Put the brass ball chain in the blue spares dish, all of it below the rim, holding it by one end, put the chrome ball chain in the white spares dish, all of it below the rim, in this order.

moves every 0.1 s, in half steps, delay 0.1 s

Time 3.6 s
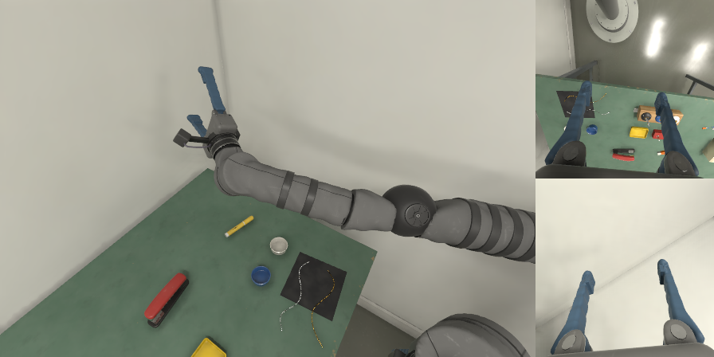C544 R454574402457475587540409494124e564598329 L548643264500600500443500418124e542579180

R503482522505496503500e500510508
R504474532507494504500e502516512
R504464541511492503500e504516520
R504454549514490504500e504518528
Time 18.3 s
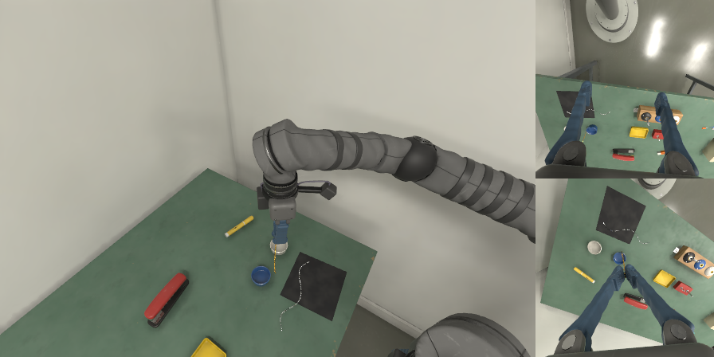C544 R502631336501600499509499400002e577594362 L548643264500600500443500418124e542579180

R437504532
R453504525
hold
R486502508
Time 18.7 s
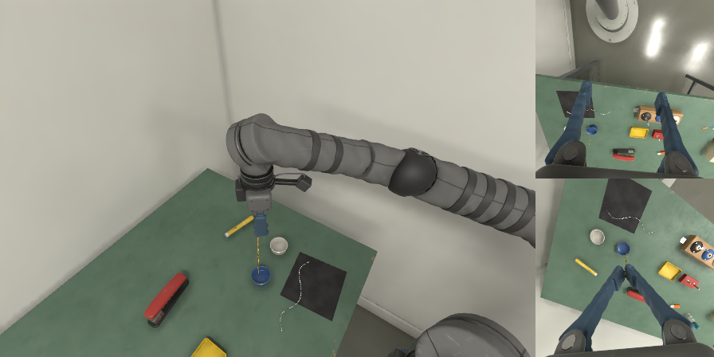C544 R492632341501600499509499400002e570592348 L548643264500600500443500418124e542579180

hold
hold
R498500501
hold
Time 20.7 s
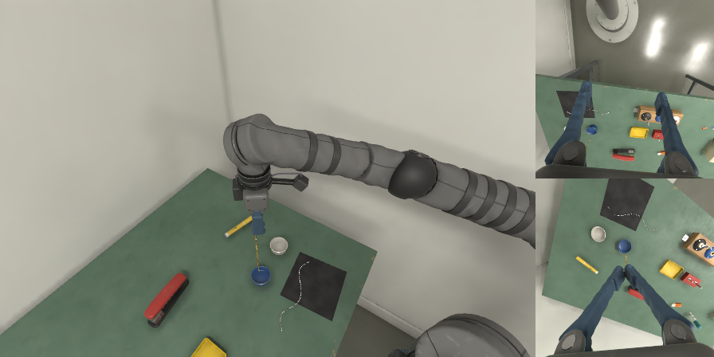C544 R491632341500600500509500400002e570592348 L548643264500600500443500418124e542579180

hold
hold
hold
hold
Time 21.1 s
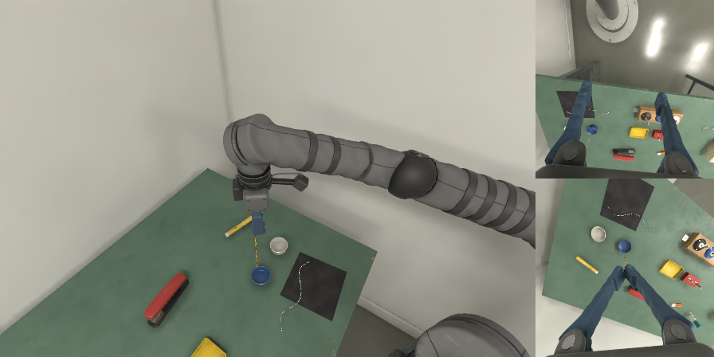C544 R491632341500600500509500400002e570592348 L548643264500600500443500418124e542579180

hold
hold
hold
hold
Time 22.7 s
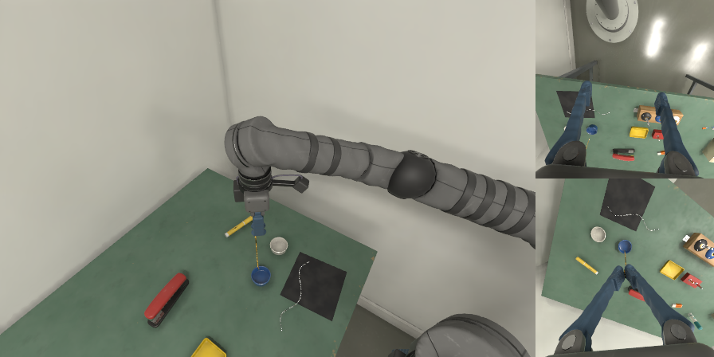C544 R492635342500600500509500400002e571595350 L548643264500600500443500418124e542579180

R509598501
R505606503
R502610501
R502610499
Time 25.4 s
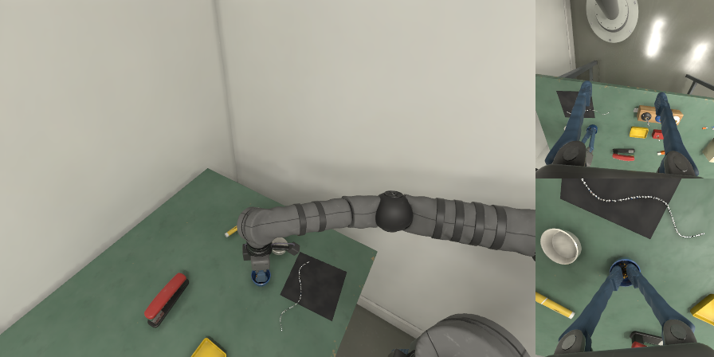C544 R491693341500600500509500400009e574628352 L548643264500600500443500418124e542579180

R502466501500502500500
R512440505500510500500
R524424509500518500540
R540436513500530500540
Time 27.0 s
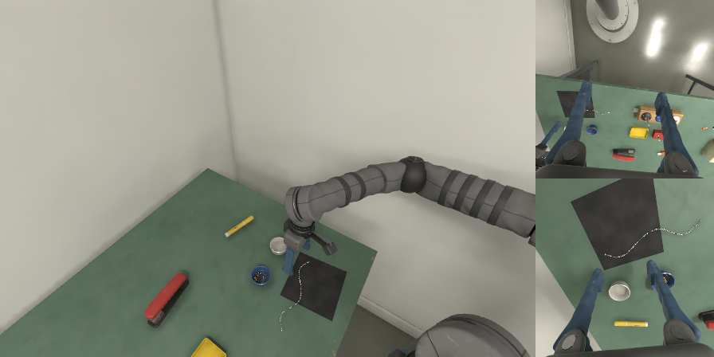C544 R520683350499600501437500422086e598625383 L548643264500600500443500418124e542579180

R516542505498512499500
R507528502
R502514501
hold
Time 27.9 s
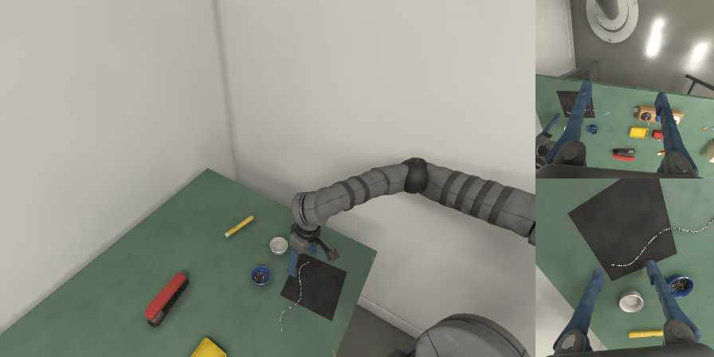C544 R523689351500600500432500427086e600627383 L548643264500600500443500418124e542579180

R501530496
R499522498
R501514498
R505508488
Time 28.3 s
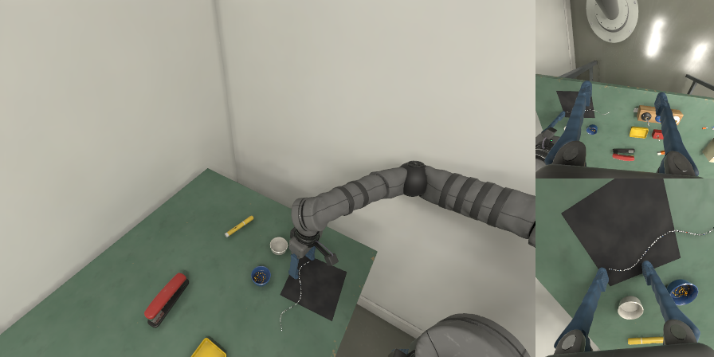C544 R523694350500600500432500426069e600630383 L548643264500600500443500418124e542579180

R506504477
R497502482
R483500493
R479500500
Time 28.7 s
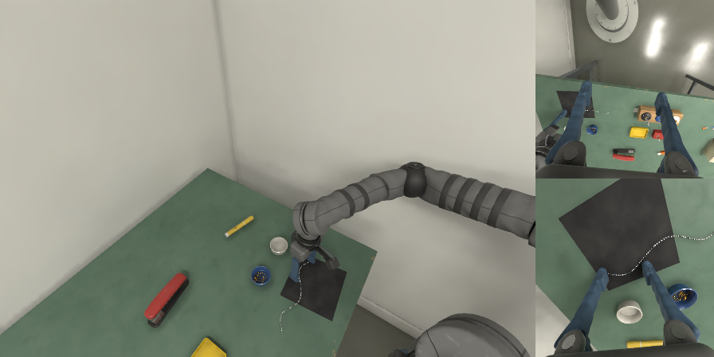C544 R524695348500600500432500426069e600630382 L548643264500600500443500418124e542579180

hold
hold
R498500501500500500471
hold
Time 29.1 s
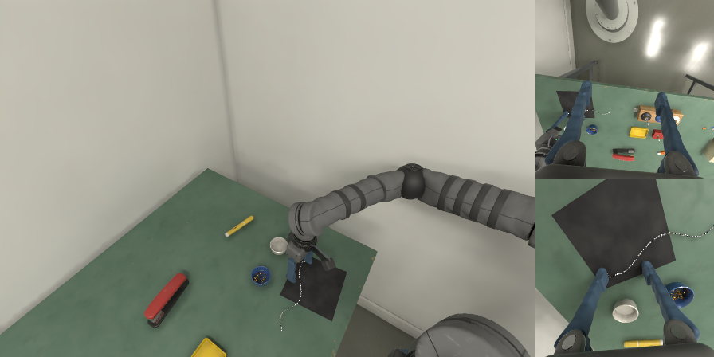C544 R521695348500600500432500426069e598630381 L548643264500600500443500418124e542579180

hold
hold
hold
hold
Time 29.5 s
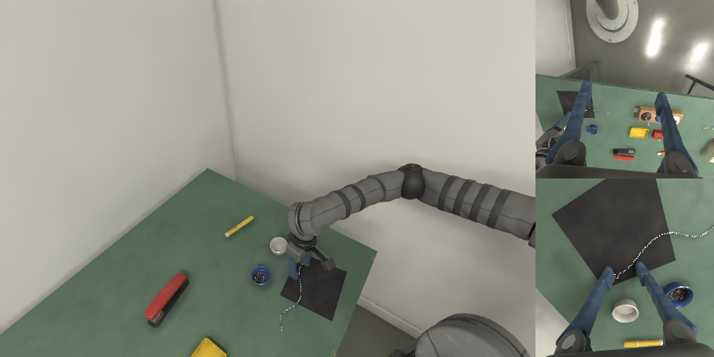C544 R521695348500600500432500426040e598630381 L548643264500600500443500418124e542579180

R500500500500500500484
hold
R500502500502500499487
R500504500
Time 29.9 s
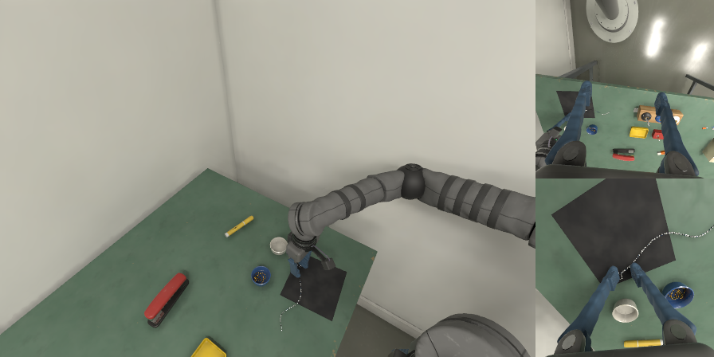C544 R521695348500600500432500426024e598630381 L548643264500600500443500418124e542579180

R500504500500500500506
hold
R501504502
hold
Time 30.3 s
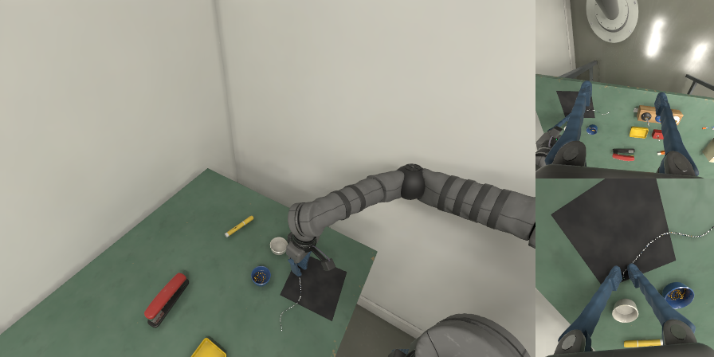C544 R521695348500600500432500426013e598630381 L548643264500600500443500418124e542579180

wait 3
R500506500
R500508500500500500481
R500510500
R500512500
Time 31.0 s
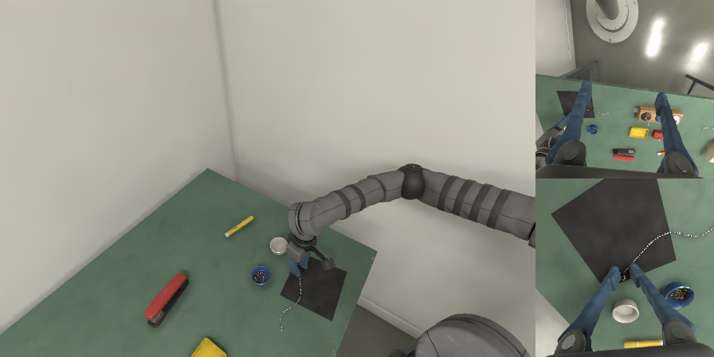C544 R521695348500600499432500426019e598630381 L548643264500600500443500418124e542579180

R502512499502500499500
hold
hold
hold
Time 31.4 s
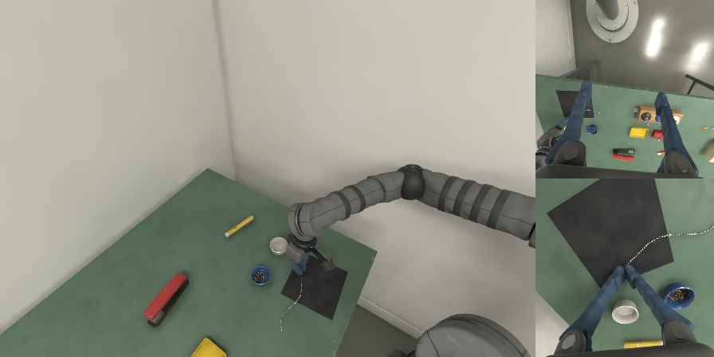C544 R521696348500600500432500427000e598631381 L548643264500600500443500418124e542579180

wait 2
R501506502500500500517
R501504502
R501502502
hold
R502504499
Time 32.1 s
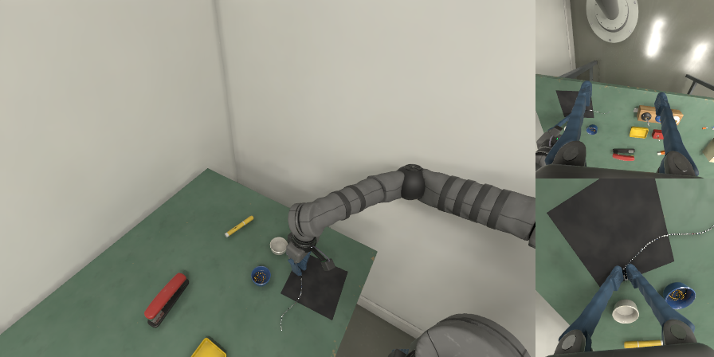C544 R521696348500600500432500427016e598631381 L548643264500600500443500418124e542579180

R502506499500500500492
R502508499500500500492
R502510501500500500492
R502510499500500500488
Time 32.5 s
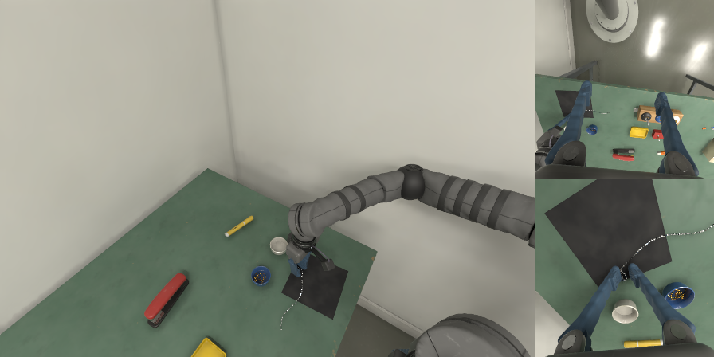C544 R521696348500600500432500427012e598631381 L548643264500600500443500418124e542579180

hold
hold
hold
hold
hold
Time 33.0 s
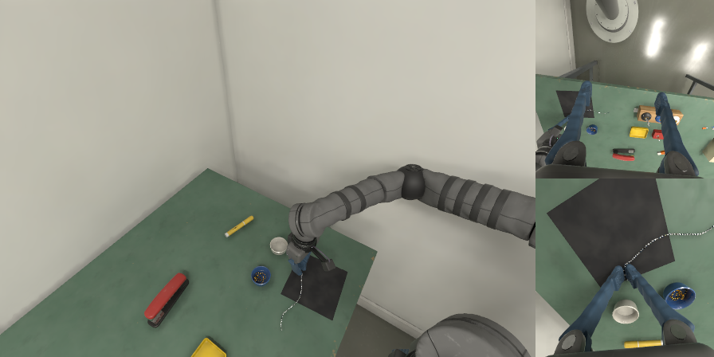C544 R521696348500600500432500427000e598631381 L548643264500600500443500418124e542579180

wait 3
R500506500499500498510
R500506500499500498504
R500506500500500500495
hold
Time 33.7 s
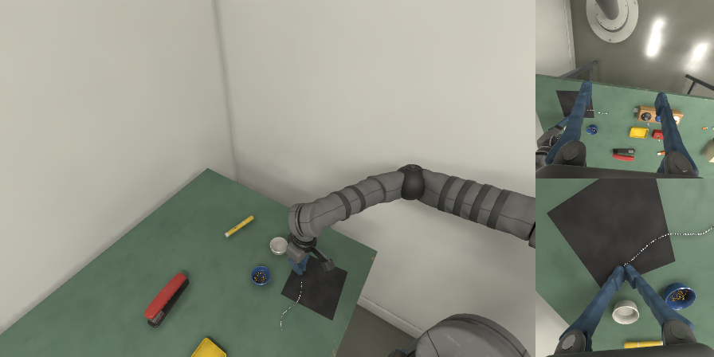C544 R521696348500600500432500427000e598631380 L548643264500600500443500418124e542579180

hold
hold
hold
hold
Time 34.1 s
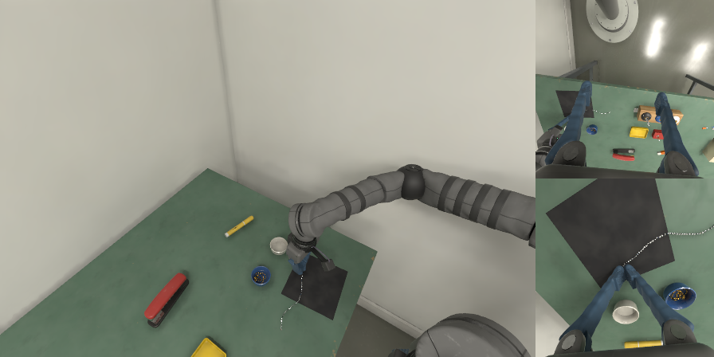C544 R521696348500600500432500427000e598631381 L548643264500600500443500418124e542579180

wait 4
R502498499
R502488499
R502470499
R500454500
R498446501
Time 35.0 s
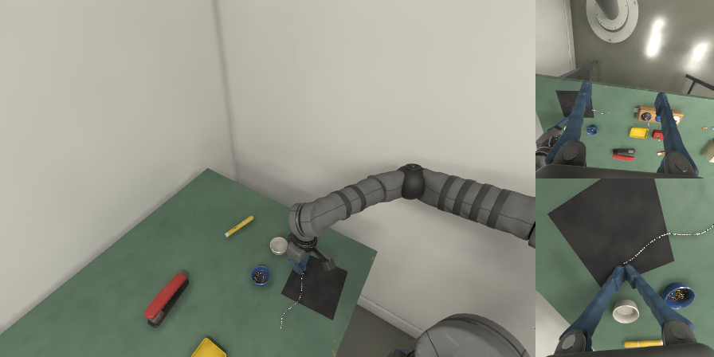C544 R521694348499600500432500427000e598629381 L548643264500600500443500418124e542579180

R500452500
R500466500
hold
R500492500
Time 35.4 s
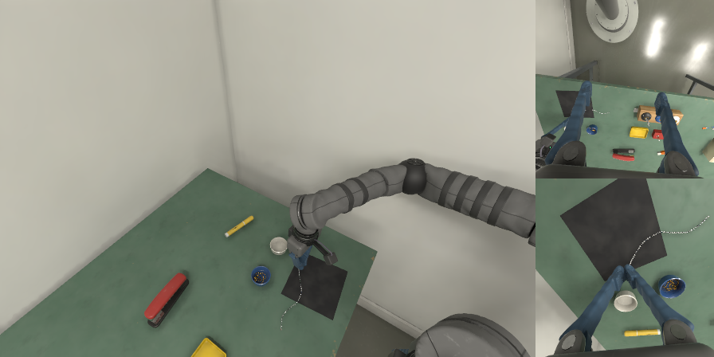C544 R521687348499600500432499427000e598626382 L548643264500600500443500418124e542579180

hold
hold
hold
hold
R499478490
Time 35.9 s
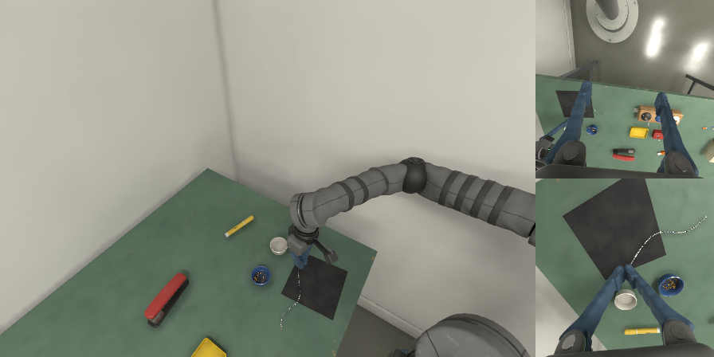C544 R521686348500600500432500427000e598626382 L548643264500600500443500418124e542579180

R498454480
R497420461
R497394449
R497378436e463430480
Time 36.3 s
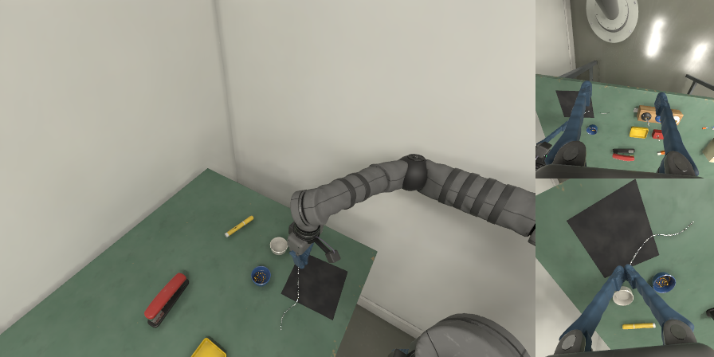C544 R521679345499600500432499427000e596623382 L548643264500600500443500418124e542579180

R497372430e459424475
R497382430
R497394434
R497412442
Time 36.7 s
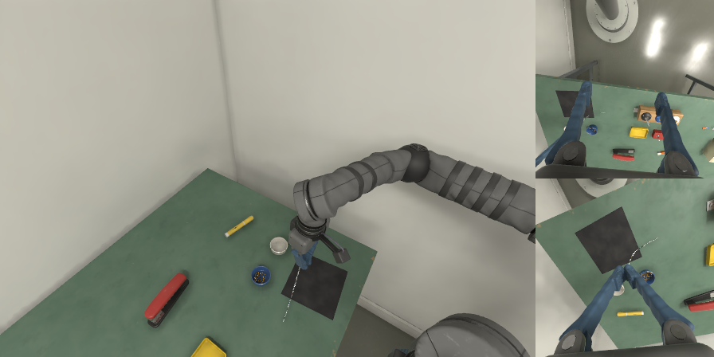C544 R520660334499600500432499427000e591612379 L548643264500600500443500418124e542579180

R497428455
R498440465499500498500
R499448477
R500452485
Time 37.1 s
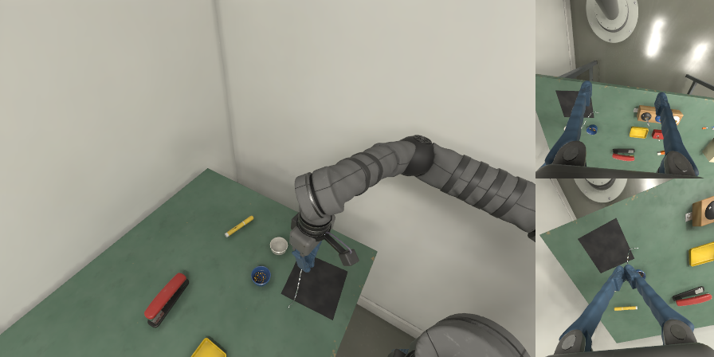C544 R520648327500600500432500427000e586601374 L548643264500600500443500418124e542579180

R500454492
R495452506
R492452521e501476498
R487450540
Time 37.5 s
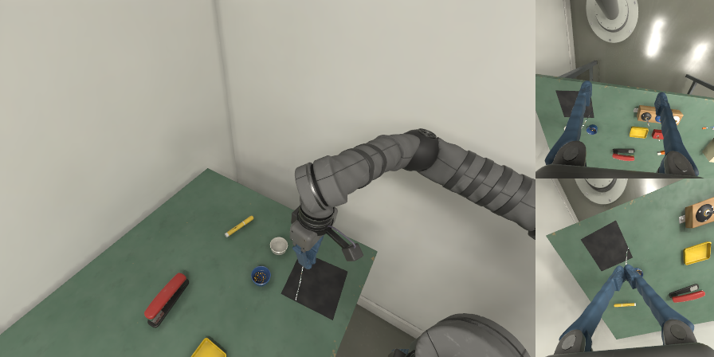C544 R520642326500600500432500427000e586597373 L548643264500600500443500418124e542579180

R481452554
R476456572
R471462588
R464474607
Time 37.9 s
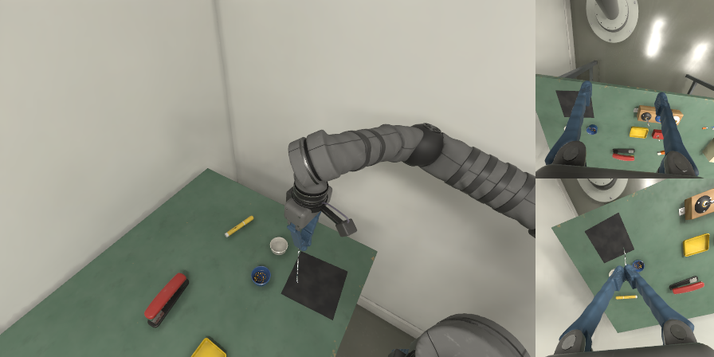C544 R516634336500600500432500427000e587592374 L548643264500600500443500418124e542579180

R460484621
R460494621e496512499
R464500614
R469502597
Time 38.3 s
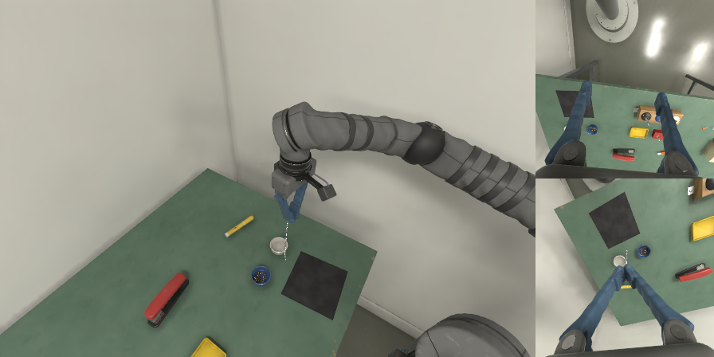C544 R510632354500600499432499427000e587593374 L548643264500600500443500418124e542579180

R473502583
R478502565
R484500549
R490500530
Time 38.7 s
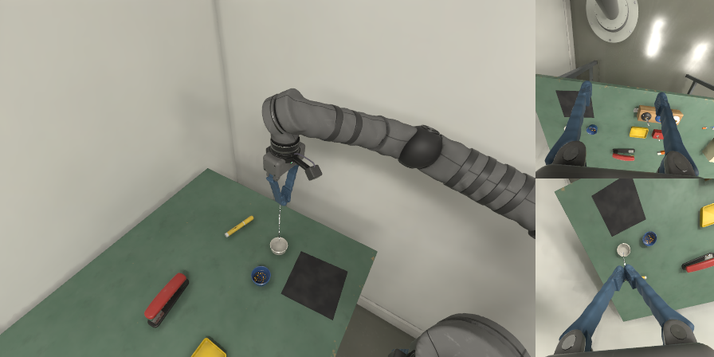C544 R507632365500600499432500427000e585593372 L548643264500600500443500418124e542579180

R495500516
hold
hold
hold
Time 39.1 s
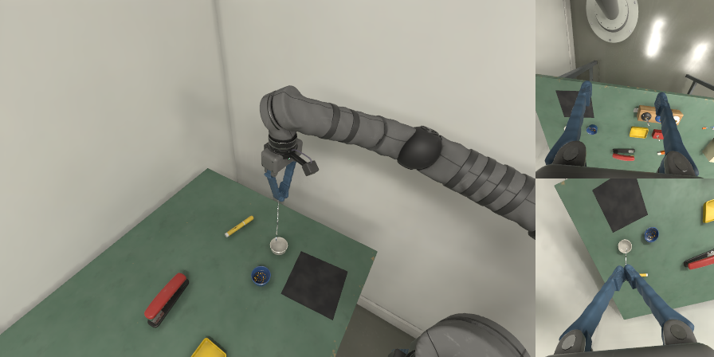C544 R506632368500600500432500427000e585593371 L548643264500600500443500418124e542579180

hold
hold
hold
hold
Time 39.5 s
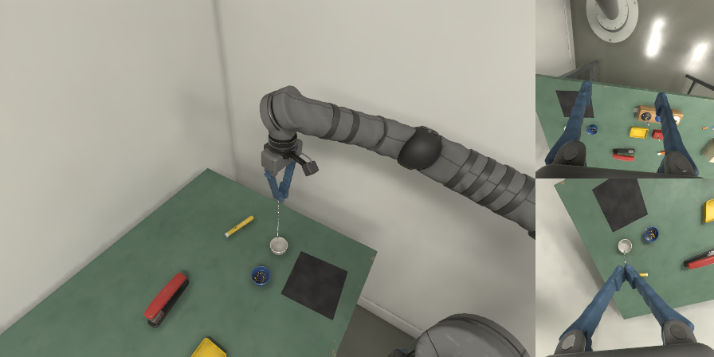C544 R506632368500600500432500427000e585593371 L548643264500600500443500418124e542579180

hold
hold
hold
hold
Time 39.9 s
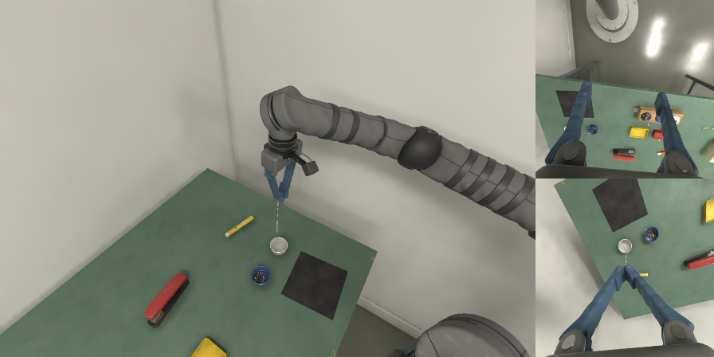C544 R506632368500600500432500427000e585593371 L548643264500600500443500418124e542579180

hold
hold
hold
hold
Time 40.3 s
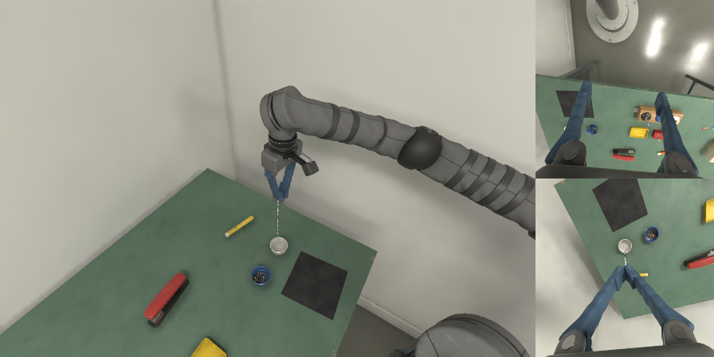C544 R506632368500600500432500427000e585593371 L548643264500600500443500418124e542579180

hold
hold
hold
hold
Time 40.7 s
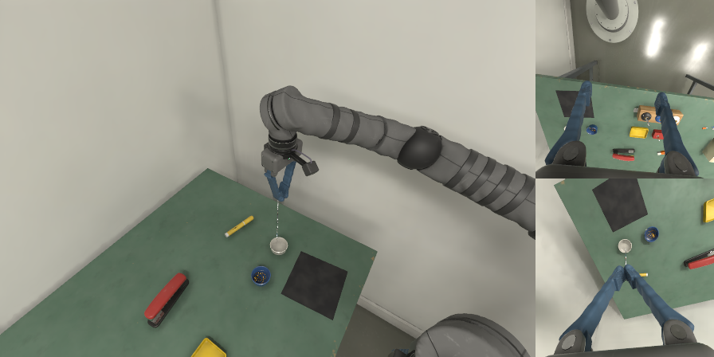C544 R506632368500600500432500427000e585593371 L548643264500600500443500418124e542579180

hold
hold
hold
hold
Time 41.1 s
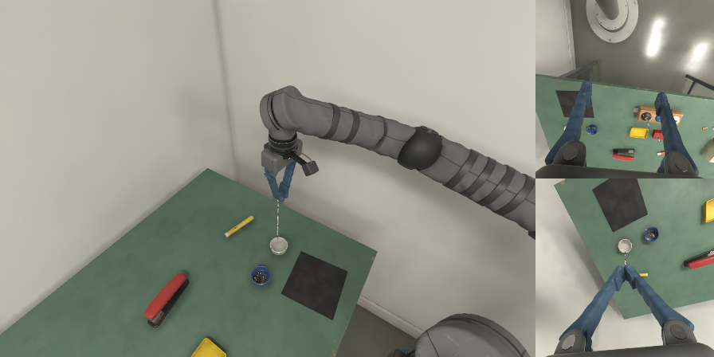C544 R506632368500600500432500427000e585593371 L548643264500600500443500418124e542579180

hold
hold
hold
hold
hold
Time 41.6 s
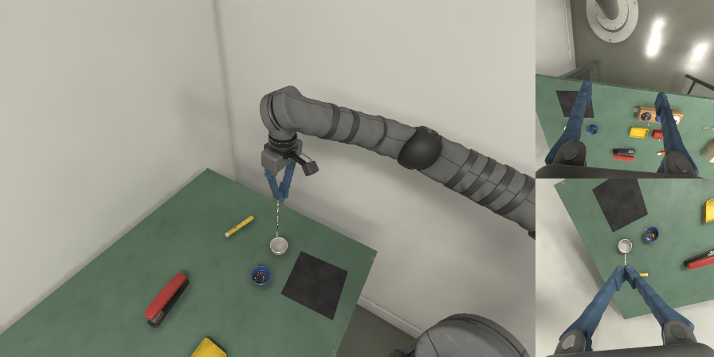C544 R506632368500600500432500427000e585593371 L548643264500600500443500418124e542579180

hold
R503510497
R505526496
R508554493
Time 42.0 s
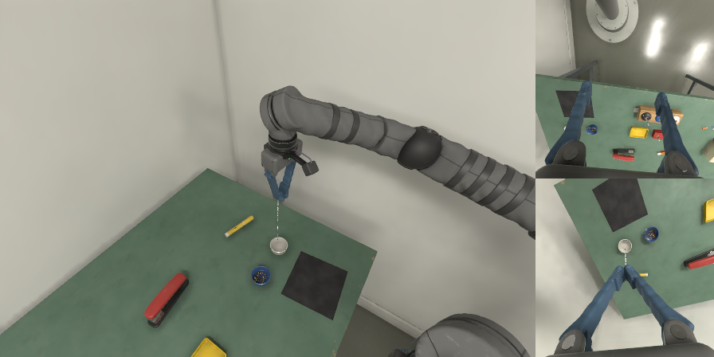C544 R506632368500600500432500427000e585594371 L548643264500600500443500418124e542579180

R508578493
R506598494
R503606497e511572515
R502610499
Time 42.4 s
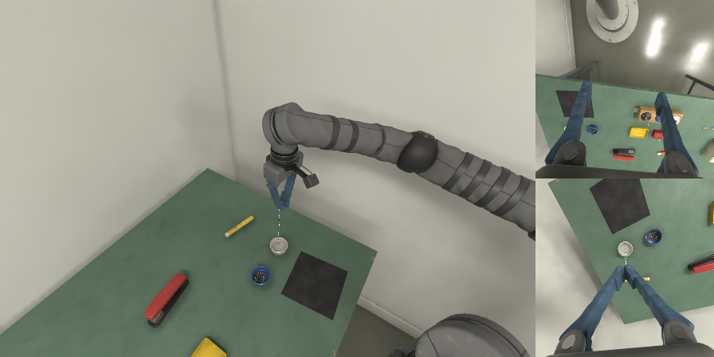C544 R507644367500600500432500427000e587602375 L548643264500600500443500418124e542579180

R500610500
R500610500
R500610500
R500612500
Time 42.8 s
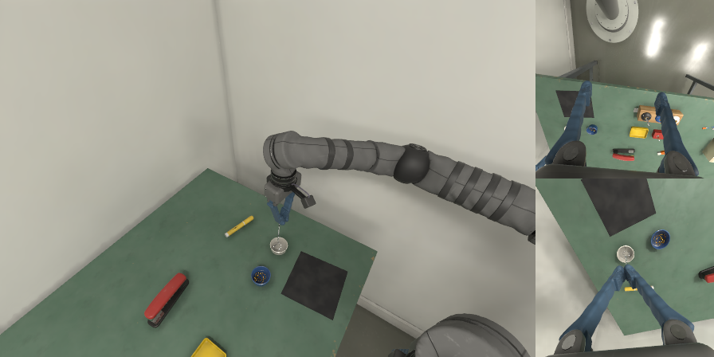C544 R507659367500600500432500427000e588611376 L548643264500600500443500418124e542579180

R500612500
R499610502
R497608503
R495596506
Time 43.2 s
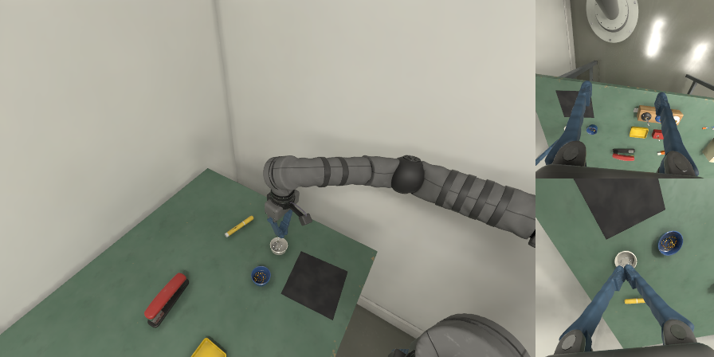C544 R507676367500600500432500427000e589620376 L548643264500600500443500418124e542579180

R495582506
R495560504
R496542501
R496524501
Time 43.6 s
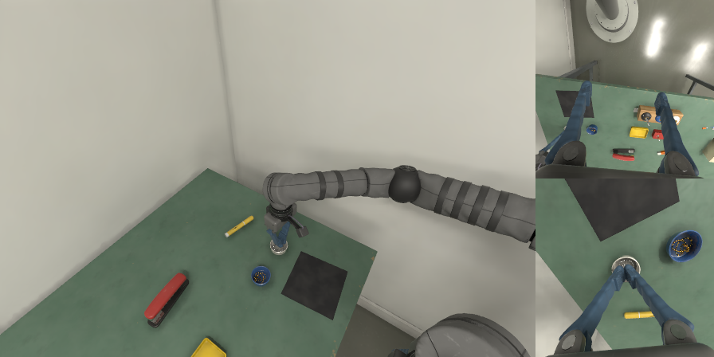C544 R506689368500600500432500427000e589626374 L548643264500600500443500418124e542579180

R498512501
hold
hold
hold
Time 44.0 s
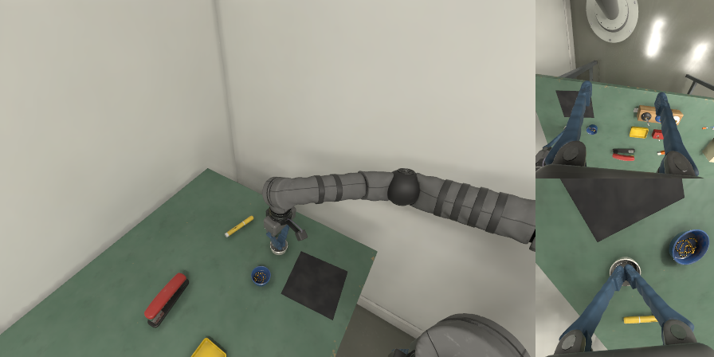C544 R506692368500600500432500427000e589628373 L548643264500600500443500418124e542579180

R501500502500500500510
hold
hold
hold
R500498500
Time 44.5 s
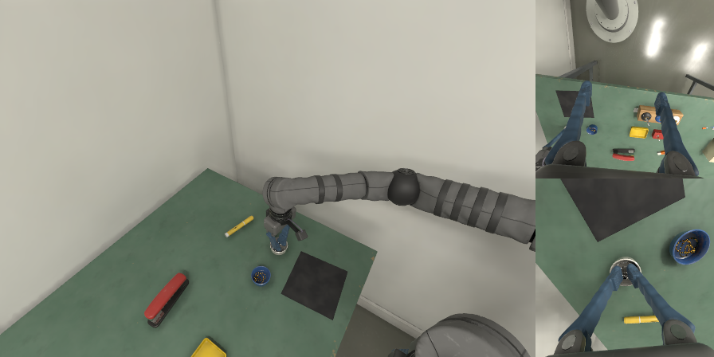C544 R506693368500600500432500427010e589628373 L548643264500600500443500418124e542579180

R500488500
R500474500
R500446500
R499422498500500500540
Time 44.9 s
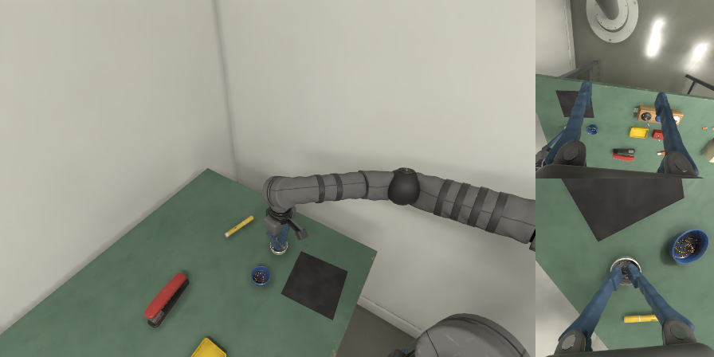C544 R506690368500600500432500427010e589627374 L548643264500600500443500418124e542579180

R500402500500500500540
R500396500500500500540
R500402500500500500540
R500414500500500500540
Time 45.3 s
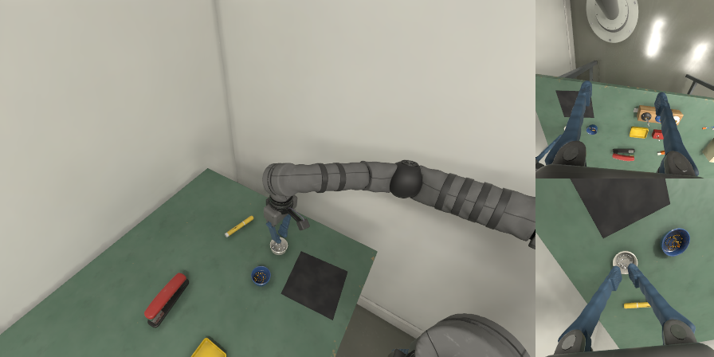C544 R506676368499600500432500427036e589619375 L548643264500600500443500418124e542579180

R500434500499500498522
R500454500
R500474500
hold
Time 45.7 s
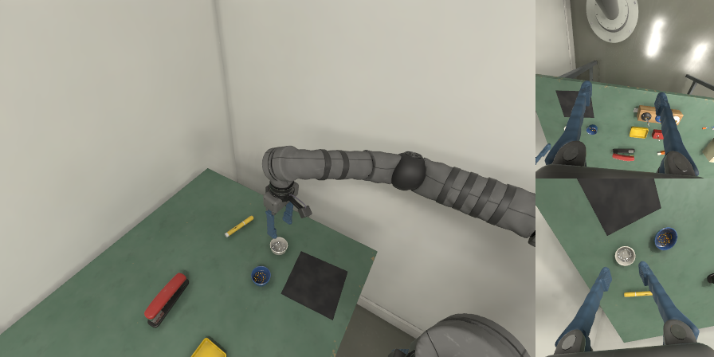C544 R506667368500600500432500427065e588615375 L548643264500600500443500418124e542579180

hold
hold
hold
hold
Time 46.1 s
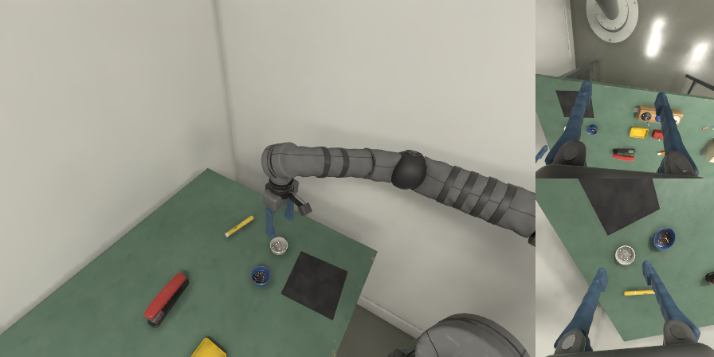C544 R506665368500600500432500427070e588614375 L548643264500600500443500418124e542579180

hold
hold
hold
hold
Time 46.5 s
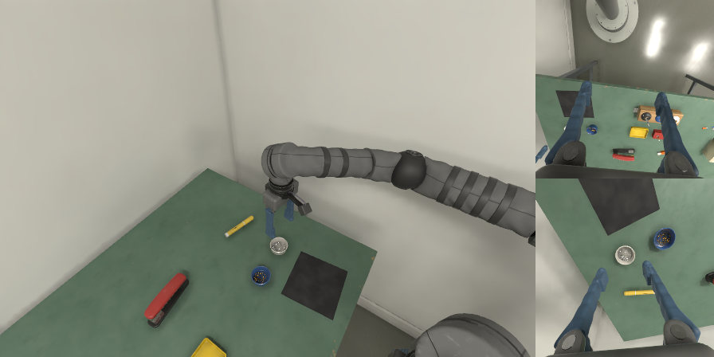C544 R506665368500600500432500427070e588614375 L548643264500600500443500418124e542579180

hold
hold
hold
hold
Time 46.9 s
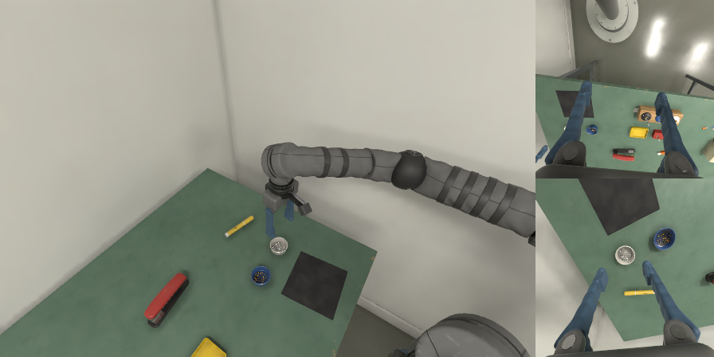C544 R506665368500600500432500427070e588614375 L548643264500600500443500418124e542579180

done
